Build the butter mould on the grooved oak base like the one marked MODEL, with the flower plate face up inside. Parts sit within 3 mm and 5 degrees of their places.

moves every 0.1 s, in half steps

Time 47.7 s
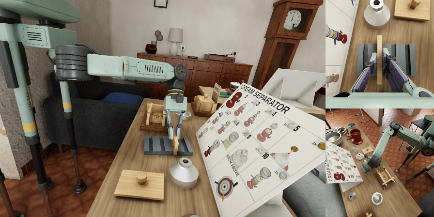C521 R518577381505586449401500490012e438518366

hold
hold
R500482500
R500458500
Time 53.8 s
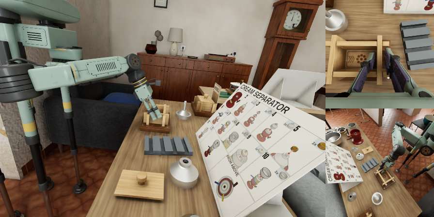C521 R499572416552585499497500400026e406531352

R500480500
R500460498
R498446494
R499444486500504500503
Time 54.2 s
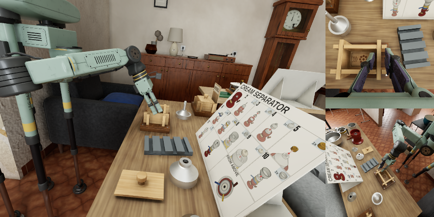C521 R498565416552585499497500400026e405527352

R497460462498514498500
R494482437496524496506
R492496415496532494500
R488500405496536494503
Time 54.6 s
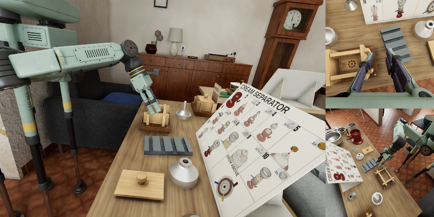C521 R497559401553583486477499403034e398524351

R489500401494536494500
R489500397494538494504
R487502397494538494500
R487502401494536494504
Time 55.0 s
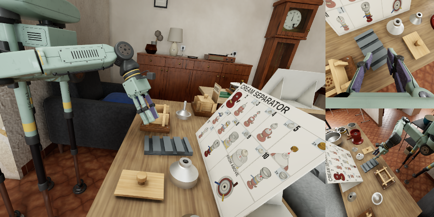C521 R494559378551580469451497413040e388525351

R489500397495538492500
R489500399495538492504
R487500401494538494500
R487500399494538494504
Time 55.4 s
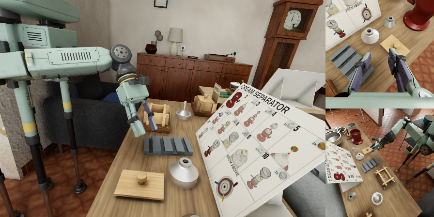C521 R492559356544576452428498430047e382525351

R487502399494538494500
R489506403494536494503
R491518421496530494500
R492530441496524494500
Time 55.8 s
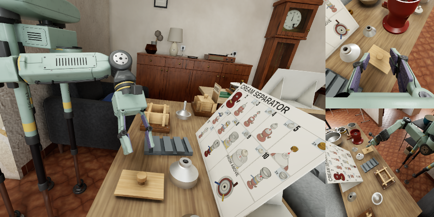C521 R489562337534573441413500450052e381527351

R494536468498514498500
R499534488
R502526496
R500518500
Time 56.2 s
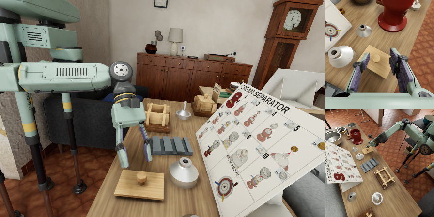C521 R489569334532572439411500454052e381530350

hold
hold
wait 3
R514506495
R525514492
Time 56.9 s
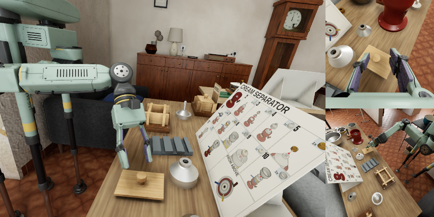C521 R490570333532572439412500453052e382531350

R520530493
R510542497
R504540498
R500530500498500498464
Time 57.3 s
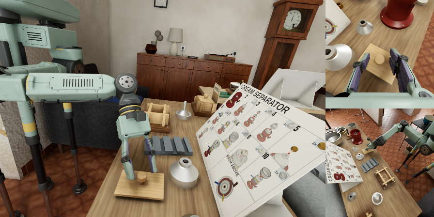C521 R493577332532572439412500453052e385535350

R500518500
R500508500500500500500
R500502500
hold
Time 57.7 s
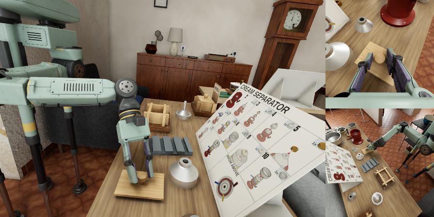C521 R493580332532572438412500453031e385536350

hold
R500500500
hold
hold
